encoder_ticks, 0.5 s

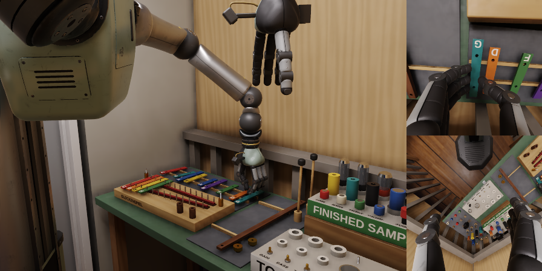R joints 132 18 -104 117 -71 35 100, 410 -33 466, 0 0 -100, 0 100 0, 126, tips 0 -75 145, 23 74 147, 0 74 147, -23 74 147. L joints 73 65 -114 82 -51 -2 59, 452 494 50, 0 0 -100, -66 75 0, 13, tips 0 16 145, 23 -14 147, 0 -14 146, -23 -14 147. Torso joints 913. Base. Camera 251 -706 531, 3 97 -24, 100 -4 -3
3545,2258,861,3380,1243,2443,3182,126,0,-75,145,23,74,147,0,74,147,-23,74,147,2884,2783,755,2976,1472,2028,2722,13,0,16,145,23,-14,147,0,-14,146,-23,-14,147,913,0,0,2048

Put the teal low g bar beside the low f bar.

3546,2258,861,3380,1243,2442,3182,126,0,-75,145,23,74,147,0,74,147,-23,74,147,2858,2767,753,2950,1499,2028,2711,13,0,17,145,23,-14,147,0,-14,146,-23,-14,147,913,0,0,2048
